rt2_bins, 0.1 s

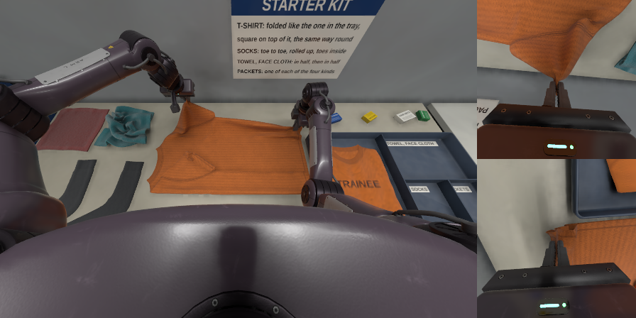R 593 -270 47, 6 0 -100, -100 -1 -6, 4. L 654 219 169, 48 0 -88, -1 100 0, 4. Base. Head 0 63. Camera 121 0 651, 45 0 -89, 0 -100 0

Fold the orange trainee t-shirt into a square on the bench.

0 123 128 129 128 125 128 255 116 128 130 128 128 128 241 128 128 128 128 128
